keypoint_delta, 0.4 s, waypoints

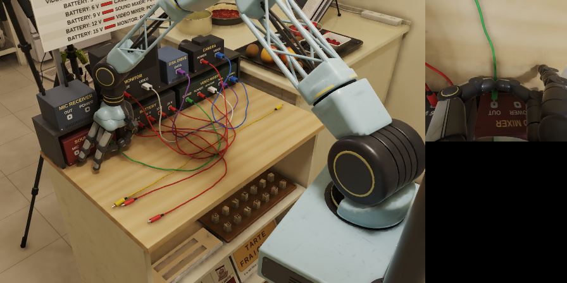R -312 802 1077, -9 100 2, -70 -5 -72, 0, tips 0 -13 158, 30 94 177, 0 8 160, -30 108 170. Camera 832, 0 59 81, 100 0 0

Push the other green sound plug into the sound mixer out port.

R494502506500499501500499500t500504498i500500500m500493496r500500499
